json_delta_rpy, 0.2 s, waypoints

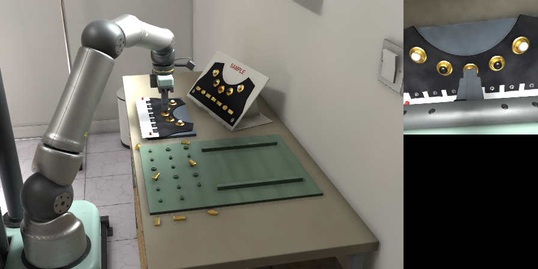R 370 465 41, 0 0 -100, -1 -100 0, 0. Camera 213 -959 671, 17 87 -45, 98 -19 0

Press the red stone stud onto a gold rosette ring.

{"arm": {"position": {"x": 0.4, "y": -4.2, "z": 17.0}, "rotation": {"roll": 0.0, "pitch": 0.0, "yaw": 1.8}}}
